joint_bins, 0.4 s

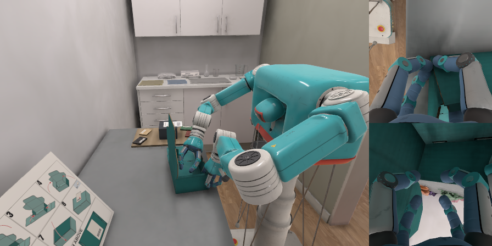R joints 56 20 -63 97 43 -51 -44, 459 99 902, 34 66 -67, -67 67 32, 42, tips 0 -28 123, 27 0 123, 0 27 123, -27 0 123. L joints 65 38 -85 118 -127 80 154, 366 109 823, 21 -2 -98, 54 84 10, 7, tips 0 14 120, 5 0 118, 0 -7 119, -11 0 119. Torso joints 463. Base. Camera 476 745 1374, -2 -92 -40, -100 2 -1

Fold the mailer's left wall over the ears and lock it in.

124 123 127 121 123 144 124 84 128 128 128 128 128 128 128 128 128 128 128 128 128 128 128 128 128 128 128 0 128 130 130 131 128 130 128 125 130 126 128 130 128 128 128 128
